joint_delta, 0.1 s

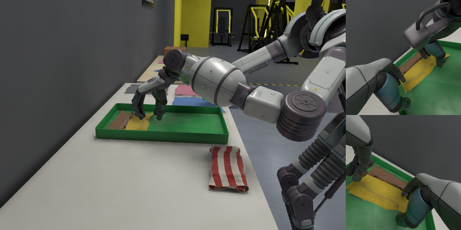R joints 83 6 -57 82 17 -91 59, 844 133 54, 2 0 -100, 99 -10 2, 56, tips 21 20 153, 30 96 155, 6 96 154. L joints 75 51 -43 101 51 -73 26, 804 298 90, 0 0 -100, -98 19 0, 49, tips 21 -24 153, 30 -93 155, 6 -93 154. Torso joints 450. Base. Camera 639 1406 465, 7 -95 -32, -100 -8 2

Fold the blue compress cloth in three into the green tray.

R506523509536531488471499t500500500i500500500m500500500 L507485495506474478538501t500500500i500500500m500501500 T501 B500500500
